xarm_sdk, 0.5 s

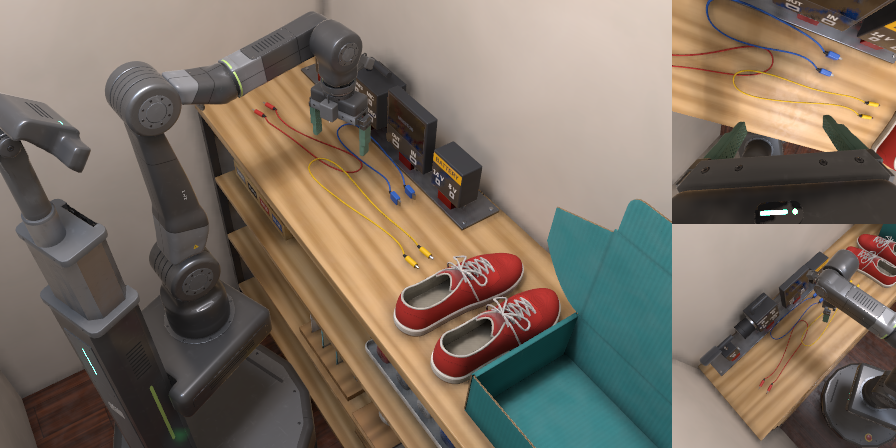R 403 -173 174, 0 0 -100, 0 -100 0, 110. Camera -485 -848 1110, 54 42 -73, 59 -81 -3
arm.set_servo_cartesian([402.9, -172.7, 173.8, -180.0, 0.1, 0.0])
arm.set_gripper_position(850)

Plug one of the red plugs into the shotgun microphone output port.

arm.set_servo_cartesian([402.9, -172.7, 140.5, -180.0, 0.0, 0.0])
